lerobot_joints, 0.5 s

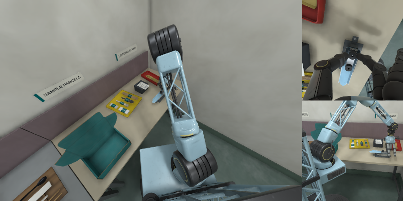R joints -15 44 -28 97 27 46 97, 760 -61 81, 1 1 -100, -55 -84 -1, 21, tips 0 -24 176, 30 124 157, 0 21 178, -30 124 157. Torso joints 472. Camera 16 191 819, 63 -10 -77, -15 -99 0
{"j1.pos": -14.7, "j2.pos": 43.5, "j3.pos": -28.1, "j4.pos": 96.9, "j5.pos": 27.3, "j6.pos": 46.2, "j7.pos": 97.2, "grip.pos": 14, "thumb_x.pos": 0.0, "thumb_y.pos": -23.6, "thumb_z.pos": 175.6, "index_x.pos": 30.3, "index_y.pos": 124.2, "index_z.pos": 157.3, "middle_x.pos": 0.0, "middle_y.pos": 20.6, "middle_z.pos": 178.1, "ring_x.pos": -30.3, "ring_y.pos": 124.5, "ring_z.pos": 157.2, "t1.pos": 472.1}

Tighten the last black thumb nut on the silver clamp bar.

{"j1.pos": -19.4, "j2.pos": 45.5, "j3.pos": -34.8, "j4.pos": 97.0, "j5.pos": 33.7, "j6.pos": 47.9, "j7.pos": 121.5, "grip.pos": 2, "thumb_x.pos": 0.0, "thumb_y.pos": 2.4, "thumb_z.pos": 163.6, "index_x.pos": 30.3, "index_y.pos": 109.4, "index_z.pos": 169.1, "middle_x.pos": 0.0, "middle_y.pos": -19.5, "middle_z.pos": 157.8, "ring_x.pos": -30.3, "ring_y.pos": 108.8, "ring_z.pos": 168.2, "t1.pos": 472.1}
